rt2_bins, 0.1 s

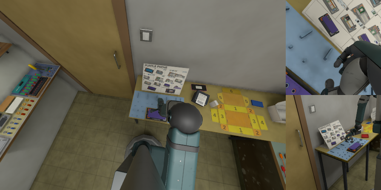R 23 532 53, 1 0 -100, -5 100 0, 19, tips 16 23 106, 17 70 108, 6 44 74. Base. Head 100 66. Camera -74 232 908, -7 40 -91, 98 18 0

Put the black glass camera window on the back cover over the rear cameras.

0 130 128 128 128 129 128 208 128 128 128 128 128 128 128 128 128 142 128 128 128 128
